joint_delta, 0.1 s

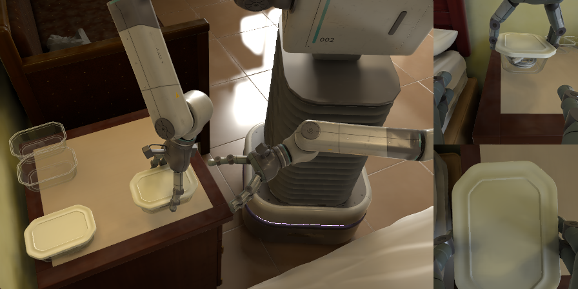R joints -11 130 -11 124 -109 42 35, 436 -466 649, 15 -31 -94, -90 -43 0, 109, tips 0 -65 146, 12 63 147, -12 60 146. L joints 65 5 -96 98 157 32 -19, 411 -321 635, 39 -89 -23, -91 -40 0, 126, tips 0 75 146, 12 -74 146, -12 -74 146. Torso joints 94. Camera 1012 -318 1424, -68 -2 -73, -4 100 1

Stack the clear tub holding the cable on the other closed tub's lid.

R554505438460568464391485t500510502i500492501m500493501 L500500500499500500500500t500500500i500500500m500501500
